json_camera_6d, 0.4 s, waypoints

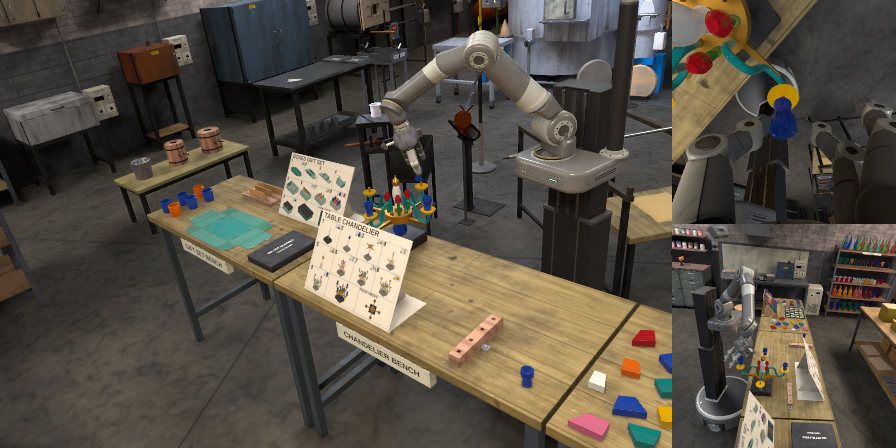R 325 -225 2135, 39 81 44, 5 -50 87, 25, tips 0 -26 175, 30 94 176, 0 22 178, -30 95 176. Base. Camera 1958, -14 -88 -46
{"arm": {"position": [0.325, -0.225, 2.135], "rotation": [-0.917, 0.319, 0.239, 0.054, -0.496, 0.867], "gripper": 0.025, "thumb": [0.000, -0.026, 0.175], "index": [0.030, 0.094, 0.176], "middle": [0.000, 0.022, 0.178], "ring": [-0.030, 0.095, 0.176]}, "base": [0.000, 0.000, 0.000]}

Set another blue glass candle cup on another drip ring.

{"arm": {"position": [0.332, -0.225, 2.136], "rotation": [-0.918, 0.318, 0.239, 0.054, -0.496, 0.867], "gripper": 0.011, "thumb": [0.000, -0.008, 0.169], "index": [0.030, 0.094, 0.177], "middle": [0.000, -0.009, 0.164], "ring": [-0.030, 0.095, 0.176]}, "base": [0.000, 0.000, 0.000]}
